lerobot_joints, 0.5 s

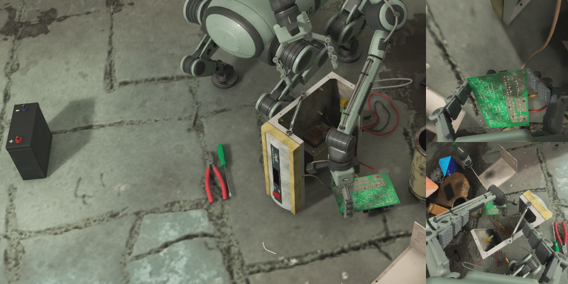R joints 46 -11 -86 94 -149 70 66, 332 347 418, 17 58 -80, 59 -71 -39, 116. L joints 5 38 -22 56 42 -54 -44, 391 489 54, 2 7 -100, -63 -77 -7, 110. Torso joints 24. Camera 1375 1085 1668, -44 -49 -76, -65 75 -11
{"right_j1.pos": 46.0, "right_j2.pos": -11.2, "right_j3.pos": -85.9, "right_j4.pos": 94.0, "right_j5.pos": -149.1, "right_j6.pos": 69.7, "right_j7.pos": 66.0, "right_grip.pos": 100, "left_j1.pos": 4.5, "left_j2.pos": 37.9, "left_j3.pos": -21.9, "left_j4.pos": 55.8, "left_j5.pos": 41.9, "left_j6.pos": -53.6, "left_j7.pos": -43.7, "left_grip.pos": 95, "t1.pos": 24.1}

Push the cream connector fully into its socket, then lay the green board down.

{"right_j1.pos": 46.0, "right_j2.pos": -11.2, "right_j3.pos": -85.9, "right_j4.pos": 94.0, "right_j5.pos": -149.1, "right_j6.pos": 69.6, "right_j7.pos": 66.0, "right_grip.pos": 100, "left_j1.pos": 7.1, "left_j2.pos": 35.6, "left_j3.pos": -22.9, "left_j4.pos": 50.3, "left_j5.pos": 40.6, "left_j6.pos": -52.0, "left_j7.pos": -44.4, "left_grip.pos": 87, "t1.pos": 24.2}
